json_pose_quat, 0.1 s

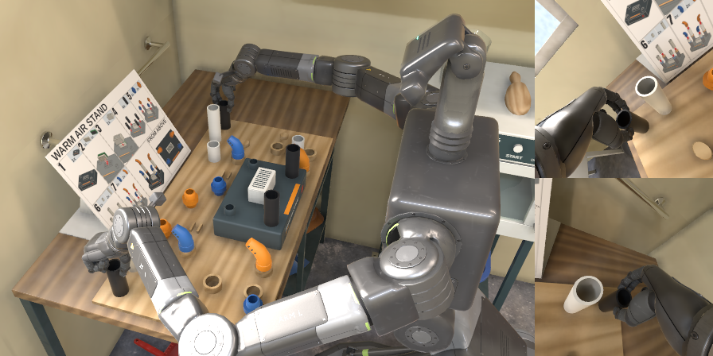R 648 -533 93, 0 0 -100, 88 -47 0, 30, tips 15 23 124, 24 69 126, 6 68 125, -10 40 65, -21 40 58. L 638 160 94, 0 1 -100, -100 9 0, 29, tips 15 -25 124, 24 -71 125, 6 -69 124, -10 -40 64, -21 -39 57. Base. Camera 90 770 1009, 23 -72 -65, -95 -31 0
{"right": {"position": [0.648, -0.533, 0.093], "rotation": [0.000, 0.857, 0.516, -0.001], "gripper": 0.030, "thumb": [0.015, 0.023, 0.124], "index": [0.024, 0.069, 0.126], "middle": [0.006, 0.068, 0.125], "ring": [-0.010, 0.040, 0.065], "little": [-0.021, 0.040, 0.058]}, "left": {"position": [0.638, 0.160, 0.094], "rotation": [0.001, -0.676, 0.737, 0.004], "gripper": 0.029, "thumb": [0.015, -0.025, 0.124], "index": [0.024, -0.071, 0.125], "middle": [0.006, -0.069, 0.124], "ring": [-0.010, -0.040, 0.064], "little": [-0.021, -0.039, 0.057]}, "base": [0.000, 0.000, 0.000]}

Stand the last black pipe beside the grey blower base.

{"right": {"position": [0.648, -0.533, 0.092], "rotation": [-0.001, 0.857, 0.516, -0.002], "gripper": 0.014, "thumb": [0.019, 0.060, 0.110], "index": [0.021, 0.050, 0.119], "middle": [0.005, 0.051, 0.118], "ring": [-0.010, 0.040, 0.062], "little": [-0.020, 0.041, 0.056]}, "left": {"gripper": 0.014, "thumb": [0.019, -0.060, 0.110], "index": [0.022, -0.050, 0.119], "middle": [0.005, -0.051, 0.118], "ring": [-0.010, -0.040, 0.061], "little": [-0.020, -0.040, 0.056]}}
